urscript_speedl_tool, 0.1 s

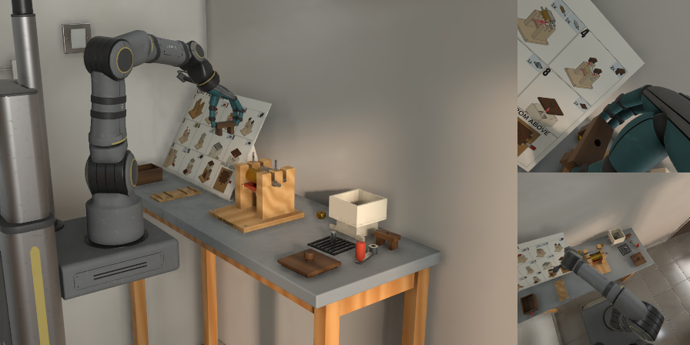R -96 381 1806, 0 100 -1, 87 1 50, 53, tips 13 5 105, 18 71 105, 3 71 105. Base. Camera 610, 0 28 96, 100 1 0

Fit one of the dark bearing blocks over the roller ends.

speedl(in_tool([-0.167, 0.051, 0.013, -0.03, -0.03, -0.14]), a=5)
rq_move(133)
set_thumb([0.000, 0.000, 0.000])
set_index([0.000, 0.000, 0.000])
set_middle([0.000, 0.000, 0.000])
set_base([0.000, 0.000, 0.00])
